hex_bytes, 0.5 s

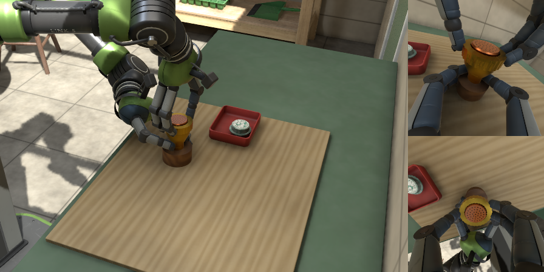R -30 521 769, -1 100 -4, -60 -4 -80, 49, tips 0 -35 146, 12 30 146, -12 32 146. L -36 576 771, 71 23 -66, -63 -21 -75, 29, tips 0 18 144, 12 -19 146, -12 -38 146. Camera 622, 2 59 81, 100 -4 0

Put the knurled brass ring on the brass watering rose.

8388118027EE81B7FEB788007228278008968248008AF82C8008018017FF800800E1F800800800800800800800800800
